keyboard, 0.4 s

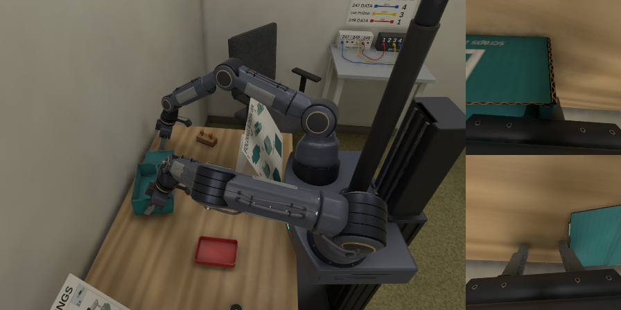R -318 889 1064, -32 95 -2, 7 0 -100, 52. L -299 873 675, -53 84 -11, 8 -8 -99, 11. Base. Camera 904, 0 67 74, 100 0 0

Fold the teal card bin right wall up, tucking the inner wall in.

R> x1 L> f8 x3
